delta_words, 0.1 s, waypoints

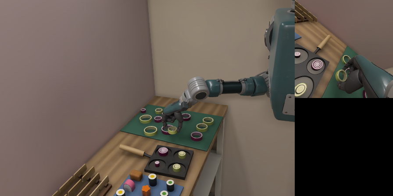R 55 585 895, -2 100 2, -89 -2 46, 22, tips 15 21 125, 15 73 126, 6 44 72, -10 40 64, -22 39 58. Base. Camera 660, -4 43 90, 100 9 0

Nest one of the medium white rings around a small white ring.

R right 20 down 10 near 80 tipaway 0 close 2t500502500i500499500m501500501r500500500l500500501 B500499500
